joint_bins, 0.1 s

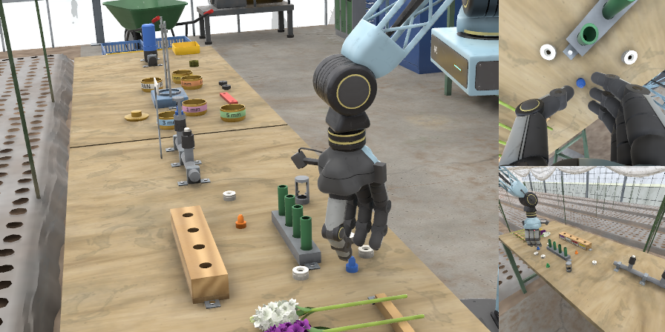R joints -85 57 -42 104 52 46 138, 434 506 58, -5 -7 -100, -56 -82 9, 28, tips 0 -27 176, 30 24 178, 0 24 178, -30 24 178. Torso joints 575. Camera 567 1678 604, 3 -94 -33, -100 -1 -5

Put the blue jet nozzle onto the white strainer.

129 130 130 127 129 126 127 40 128 130 128 128 125 128 128 126 128 128 125 128 128
